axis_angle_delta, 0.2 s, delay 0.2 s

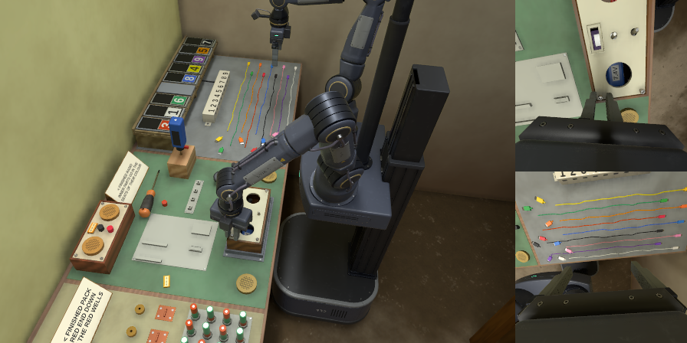R 323 -306 1093, 0 0 -100, 0 -100 0, 110. L 350 404 901, 0 0 -100, -97 23 0, 18. Base. Camera 177 1069 1890, 10 -68 -72, -99 -17 2

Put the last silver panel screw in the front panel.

right position: 0.0 0.0 0.0; rotation: 0.60 0.80 0.03 0.1
left position: 0.0 0.0 0.8; rotation: -0.34 -0.91 -0.25 0.1; gripper: 1.8
base: 0.0 0.0 0.0
